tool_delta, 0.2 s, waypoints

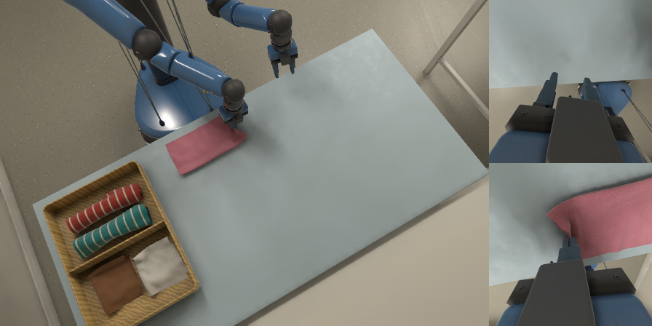R -98 1278 577, -8 100 -5, -87 -9 -48, 2. L 93 1205 749, 10 98 -18, -97 6 -24, 49. Base. Camera 1318, -4 95 31, 100 4 0

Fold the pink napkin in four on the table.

R500504496500500500498 L500501501 B500500500
